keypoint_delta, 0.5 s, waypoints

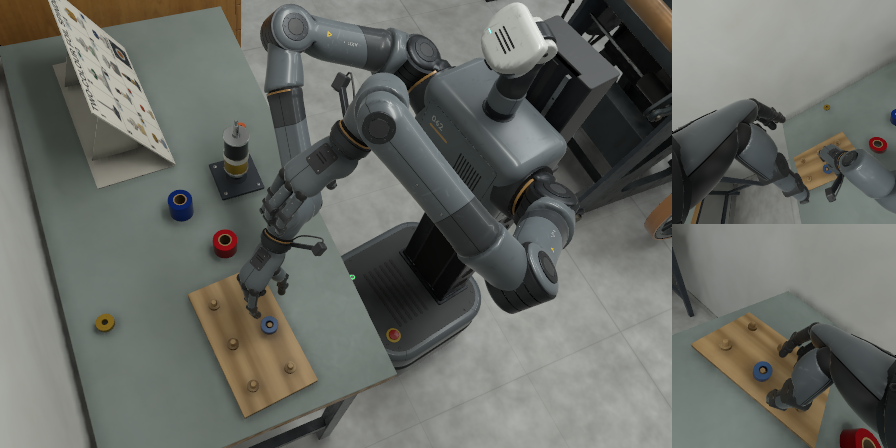R 20 1188 490, 20 97 -17, -75 3 -66, 36, tips 17 10 124, 27 82 125, 6 44 75, -13 41 66. L 57 823 520, 0 100 0, 83 0 56, 96, tips 17 13 122, 29 -106 123, 6 -107 125, -18 -107 121. Base. Camera 2058, 12 86 50, 99 -14 0

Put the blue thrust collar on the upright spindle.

R499528482497501497504501503t500500500i500501500m500499500r500500500 L500500501 B500500500
